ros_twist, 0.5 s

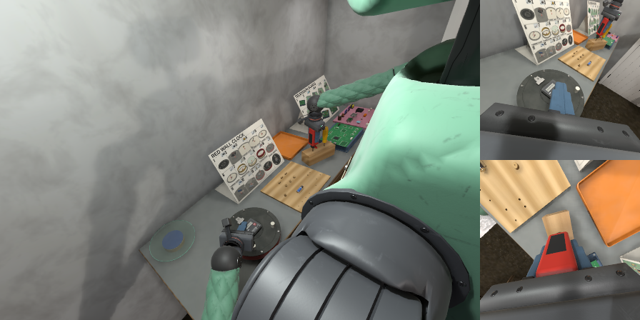R 578 -681 158, 1 0 -100, 93 -37 1, 42. L 493 -1 185, 45 -78 -42, -87 -50 0, 0. Base. Camera 68 314 888, 61 -52 -60, -72 -67 -16

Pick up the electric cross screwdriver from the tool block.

right_twist: {linear: {x: -0.002, y: 0.000, z: 0.141}, angular: {x: 0.00, y: 0.01, z: 0.00}}
right_gripper: {position: 0.032}
left_twist: {linear: {x: 0.000, y: 0.000, z: 0.000}, angular: {x: 0.00, y: 0.00, z: 0.00}}
left_gripper: {position: 0.000}
cmd_vel: {linear: {x: 0.000, y: 0.000}, angular: {z: 0.000}}
